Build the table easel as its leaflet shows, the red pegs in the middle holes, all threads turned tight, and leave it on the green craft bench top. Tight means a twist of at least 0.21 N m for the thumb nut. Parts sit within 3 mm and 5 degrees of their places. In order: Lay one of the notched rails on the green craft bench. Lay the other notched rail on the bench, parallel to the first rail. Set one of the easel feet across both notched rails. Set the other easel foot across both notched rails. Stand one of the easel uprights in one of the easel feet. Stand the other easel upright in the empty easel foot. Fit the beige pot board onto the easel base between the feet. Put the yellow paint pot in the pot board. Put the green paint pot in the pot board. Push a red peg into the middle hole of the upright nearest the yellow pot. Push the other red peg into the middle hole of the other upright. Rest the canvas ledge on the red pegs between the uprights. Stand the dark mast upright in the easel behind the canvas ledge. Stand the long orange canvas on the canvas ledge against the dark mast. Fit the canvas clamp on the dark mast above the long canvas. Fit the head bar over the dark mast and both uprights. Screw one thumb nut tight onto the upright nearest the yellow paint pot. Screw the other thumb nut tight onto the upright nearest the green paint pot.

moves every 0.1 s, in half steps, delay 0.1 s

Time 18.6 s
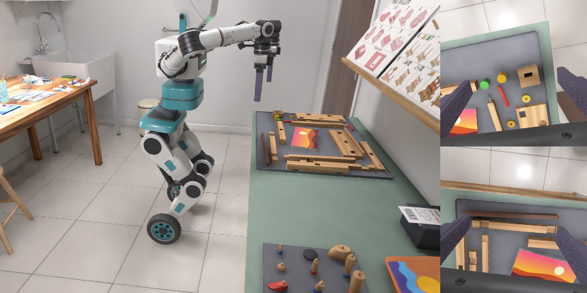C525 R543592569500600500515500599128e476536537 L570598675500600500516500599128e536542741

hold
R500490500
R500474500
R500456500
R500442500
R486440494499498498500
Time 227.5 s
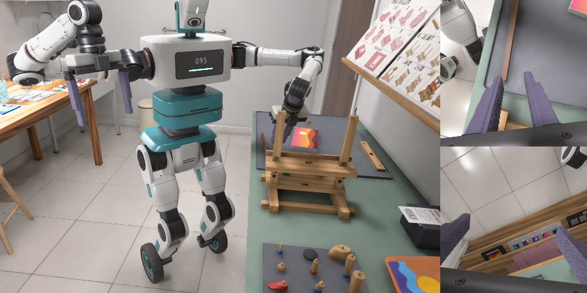C525 R425576451510599490567500575128e359549481 L560626529492590542598500518032e595552569

L468536539508536500500
L480536525504522501500
L490534512502508501500
L497526503
L500512500500500500500
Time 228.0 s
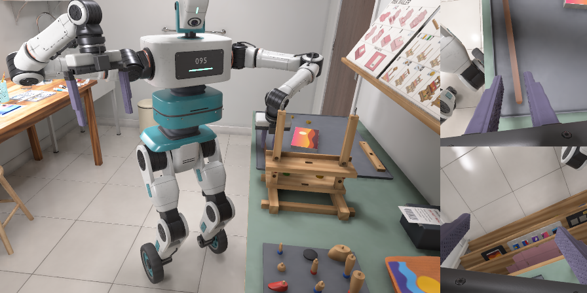C525 R425576451510599490567500575128e359549481 L553635537503588547600500495032e593557565

hold
hold
L502518501
L504536501e499512498
L504542501e497514495
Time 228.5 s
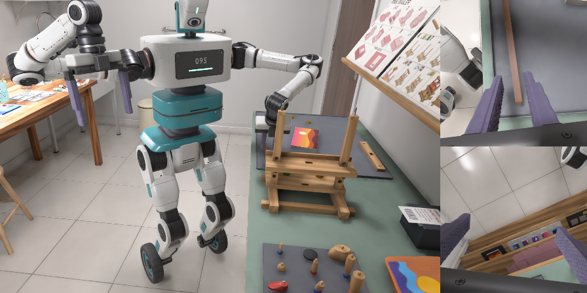C525 R425576451510599491567500575128e359550481 L554640537503588547600500495032e593559565

L502542499e497514495
L500540500e495520494
L500536500e497520497
L500528500e499510498
L500520500e499506498
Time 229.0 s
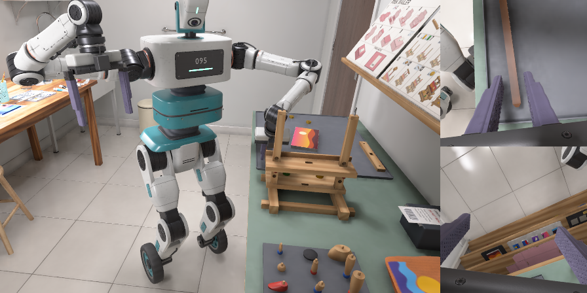C525 R425576451510599490567500575128e359549481 L554650537503588547600500495032e592563563

Le500502500
hold
L500500500
L500500500500500500468
hold
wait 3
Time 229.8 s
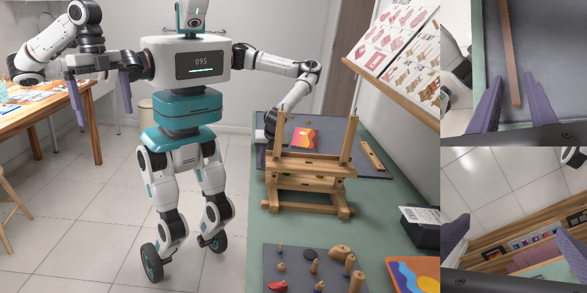C525 R425576451510599490567500575128e359550481 L554651537503588547600500495032e592564563

hold
hold
hold
L500484500
L500466500
L501450498
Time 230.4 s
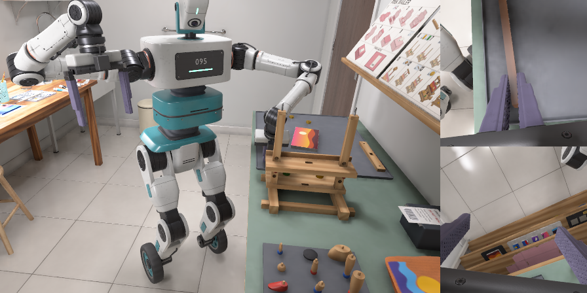C525 R425576451510599490567500575128e359550481 L554649537503588547600500495011e593562564

L501438496498498501500
L509426484489488501500
L515420469479478500500
L522418454470468497500
L529418444462462495500
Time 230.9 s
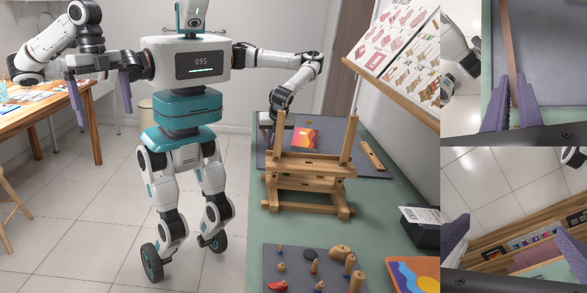C525 R425576451510599491567500575128e359550481 L557630532498594535600500507011e596552574

L532416439459460492500
L534416439460458488500e505462547
L535416444461458484500e500462535
L534414447461460483500e499468531
L534412454462460479500e496464522
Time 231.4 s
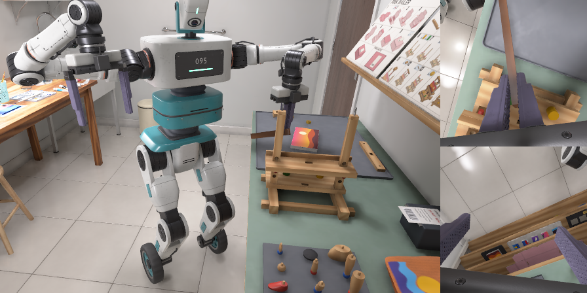C525 R425576451510599490567500575128e359549481 L565609517501600499591499542011e598544585

L533412459465460475500
L531410465468460474500
L529410473469458470500
L526408481472458467500
L524408488475458466500e475442464
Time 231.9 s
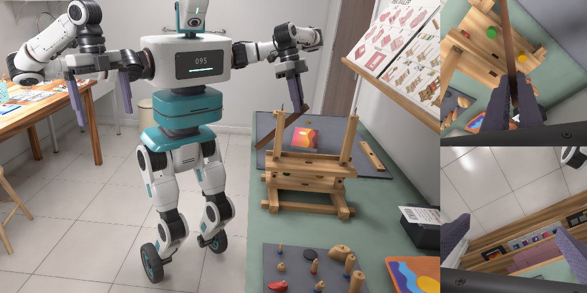C525 R425576451510599490567500575128e359549481 L574584507531591472568500573011e596534587

L523408494477458464500e461418468
L521406500480460463500e444398471
L518404503483458460500e427392471
L516406501486458461500e410394466
L510418474490464464500e394404449
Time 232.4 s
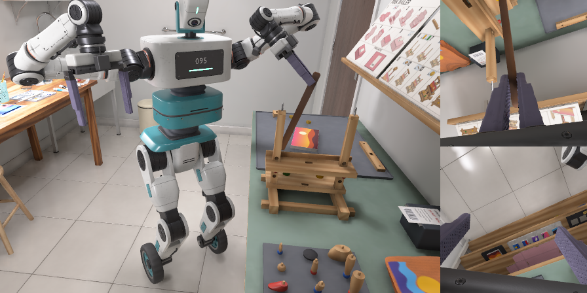C525 R425576452510599490567500575128e359549481 L580558505571566475534500594011e583510578

L504432443494470469500e383424431
L497464416497482480500e393456423
L491494402e426492424
L490514414
L492524433
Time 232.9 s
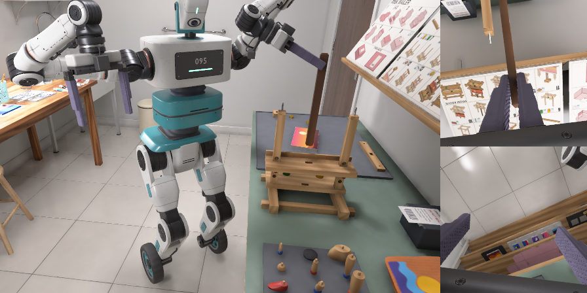C525 R425576451510599490567500575128e359549481 L580543489588547492510500600011e555494559

L495530461
L498532485500502500500
L499520498
hold
hold
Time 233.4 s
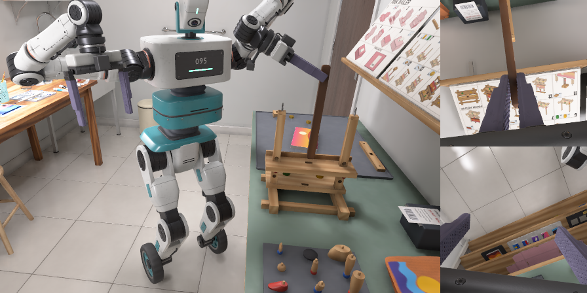C525 R425576451510599490567500575128e359550481 L579550479588547490511500599011e553499551

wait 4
L502502501
hold
L500500500
hold
hold
L501504498
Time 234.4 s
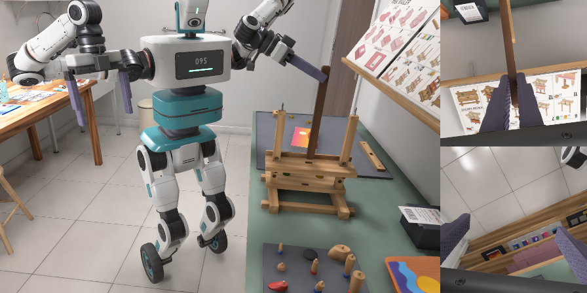C525 R425576451510599490567500575128e359550481 L579550480588547490511500599011e553499551

L502510499
L502514499
L500512500
L500510500
L500508500
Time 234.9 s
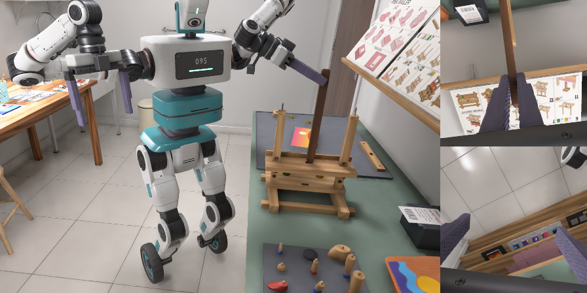C525 R425576451510599490567500575128e359550481 L580553479588547490511500599011e553500550

L500508500
L500508500
L500508500
L500508500
L500506500
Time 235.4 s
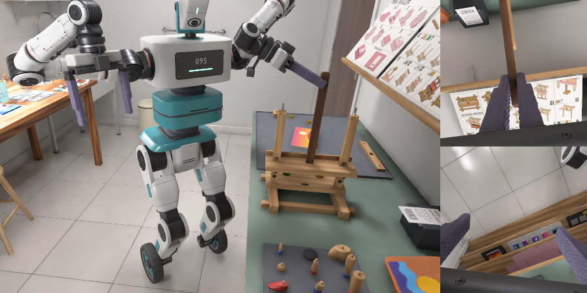C525 R425576451510599490567500575128e359550481 L580555479588547490511500599011e554501549

hold
hold
hold
L500512500
L500526500
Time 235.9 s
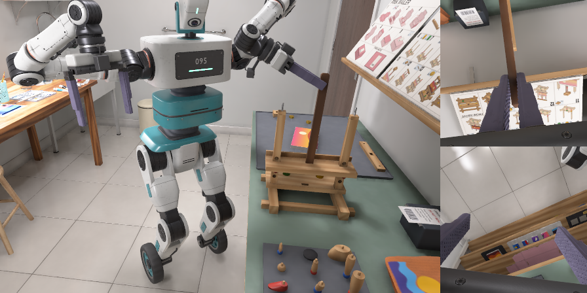C525 R425576451510599490567500575128e359550481 L580556479588547490511500599011e554501549

L500540500
L500548500
L500554500
L500554500
L500546500
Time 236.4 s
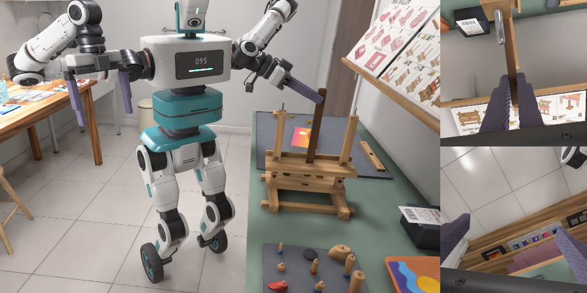C525 R425576451510599490567500575128e359550481 L580568479588547490511500599011e555505545

L500536500
L500524500
L500518500
L500514500
L500512500
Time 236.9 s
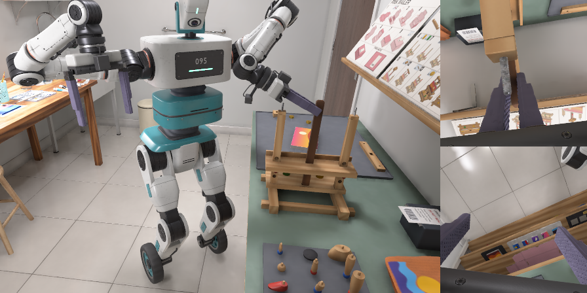C525 R425576451510599490567500575128e359550481 L580577479588547490511500599011e556509542

L500510500
L500508500
hold
hold
L500502500500500500515
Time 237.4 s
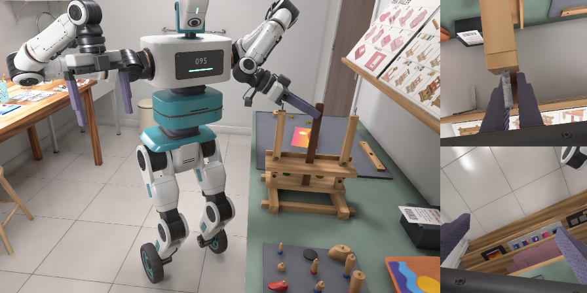C525 R425576451510599490567500575128e359550481 L580578479588547490511500599011e556510541

hold
hold
hold
L498498499
L487492501
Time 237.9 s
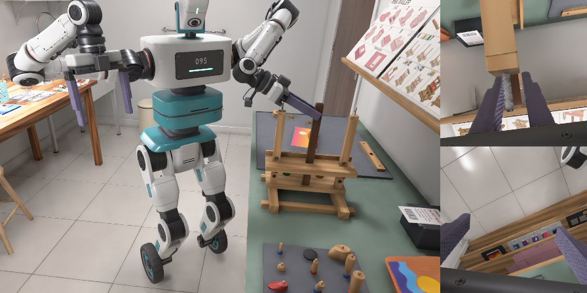C525 R425576451510599490567500575128e359550481 L580579479588547490511500599026e556510541

L474484503
L459478505
L450472506
L448456506e467474505
L453444505
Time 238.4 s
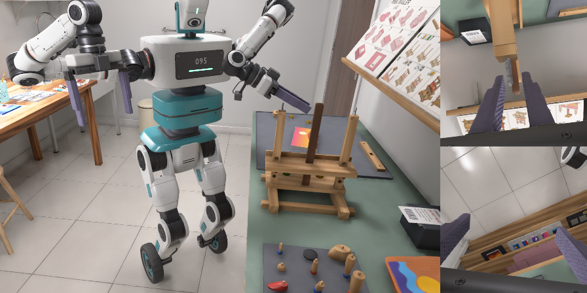C525 R425576451510599491567500575128e359549481 L570573480588547490511500599026e552507541

L470438504
L489442501e481470522
L500454500e474468524
L500466500e480476517
L500482500
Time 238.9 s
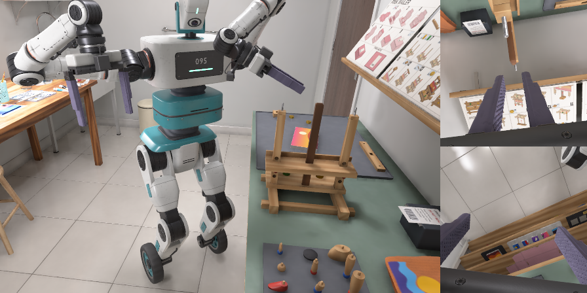C525 R425576451510599491567500575128e359549481 L564557481588547490511500599026e544498546

L500496500
hold
hold
B500500501
B500500506
B500500515
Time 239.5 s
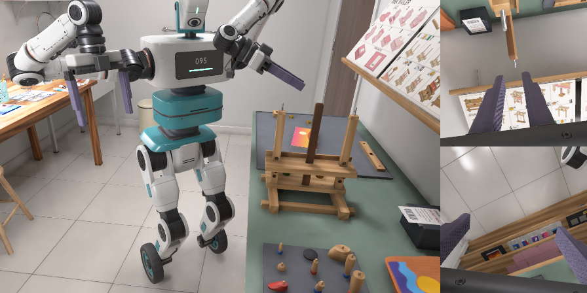C525 R425576451510599491566500575128e359549481 L564557481588547491511500599026e543498546

B500500525
R503500499 L502500501 B500500535
B500500545
R502500501 L502500501 B500500554
B500500561
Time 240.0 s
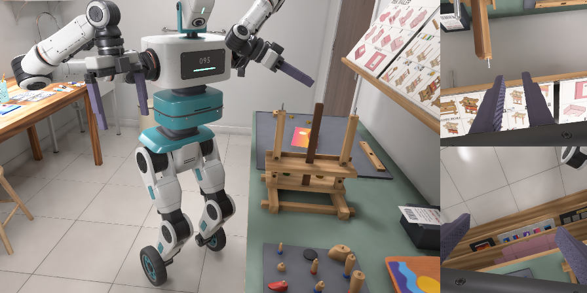C525 R441576447512599492556500583128e370549470 L575557495588547502498500600026e546498555

R502500501 L501500503 B500500567
B500500572
B500500575
B500500577
L500500500 B500500578
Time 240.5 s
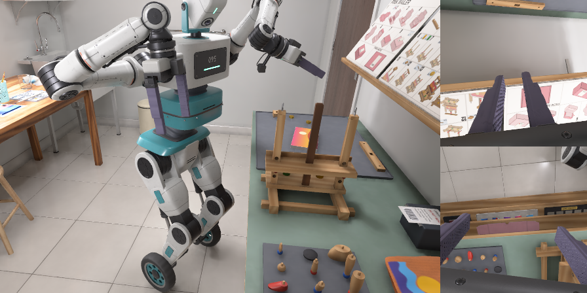C525 R480576446513599496529500596128e407549445 L593557532584547528468500595026e547498583

B500500577
B500500574
B500500570
B500500564
B500500558
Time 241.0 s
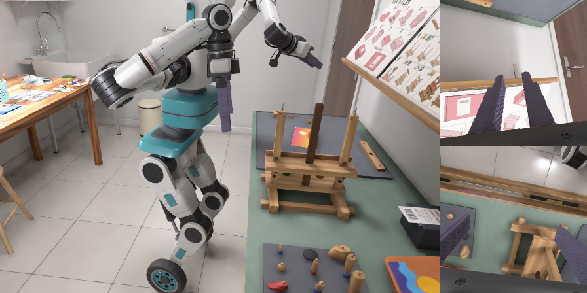C525 R511576454514599499503500600128e438549435 L599557566574547548445500584026e542498601

B500500550
B500500542
L499500498 B500500532
R499500498 B500500522
B500500511
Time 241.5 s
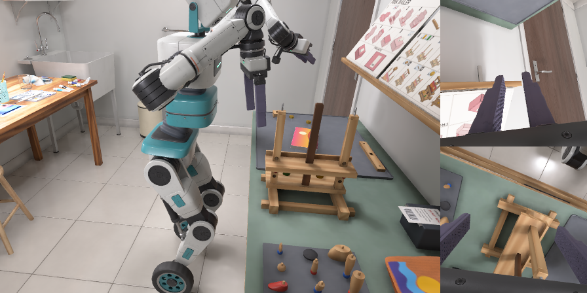C525 R530576464514599502487500599128e463549433 L598557589565547560432500573026e535498615

R497500499 L501500497
hold
hold
hold
L503520503494496505532
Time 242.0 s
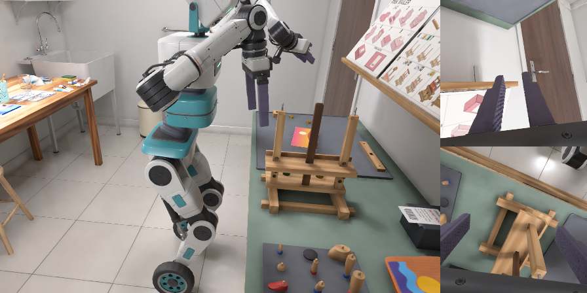C525 R530576464514599502486500599128e465549433 L598557590564547561431500573026e534498616

L507546506488492512540
L513574510480488520540
L516596511472484526540
L518614512464480532540
L519624513459478531540
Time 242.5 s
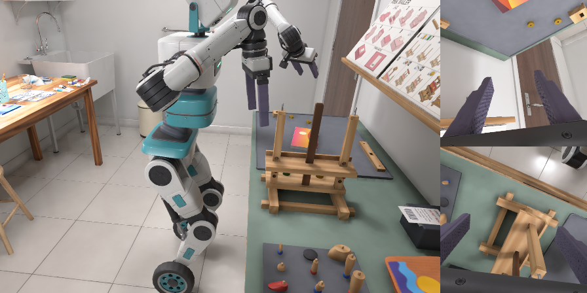C525 R531576464514599502486500599128e465549433 L601575592547568556424500564073e542505620

L520628515457476530540
L520626515456476528527e541570558
L519624513455476527500e534574561
L520622511453476523500e529578564
L520614511456478520500
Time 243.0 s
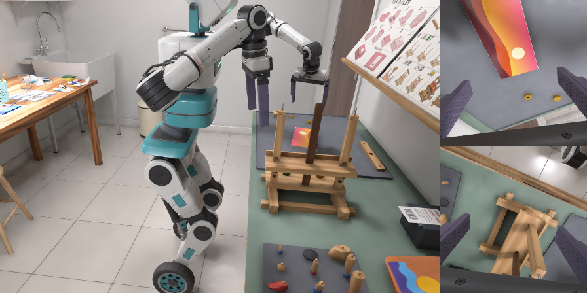C525 R531576464514599502486500599128e465549433 L607614596511596525409499542128e556529638

L519602509459482516500
L514584507469486509500
L509566505480490504500
L505548502488494503500
L503534501
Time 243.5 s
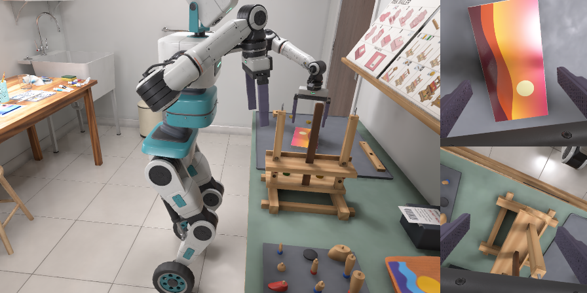C525 R531576464514599502486500599128e465549433 L610634598500600501405500531128e559543647

L500518500
hold
hold
hold
L500518500
L500536500
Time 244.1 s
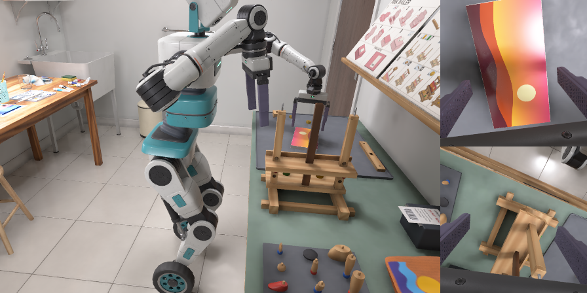C525 R531576464514599502486500599128e465549433 L610638598500600500405500531128e559546647

L500544500
L500542500
L498540501
L500536500
L500528500
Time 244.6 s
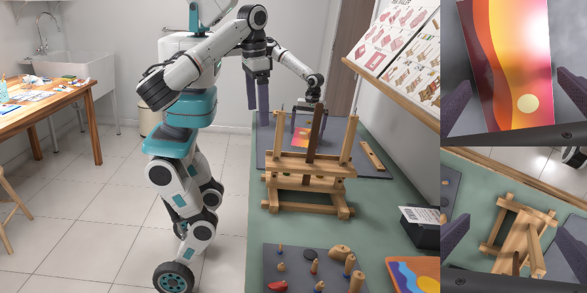C525 R531576464514599502486500599128e465549433 L610649598500600500405500531128e560552645

L500518500
L500510500
hold
hold
L500498500500500500487
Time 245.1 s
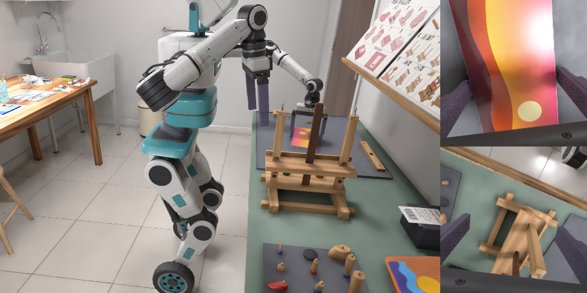C525 R531576464514599502486500599128e465549433 L610653598500600500405500531128e560555645

hold
hold
hold
hold
hold
hold
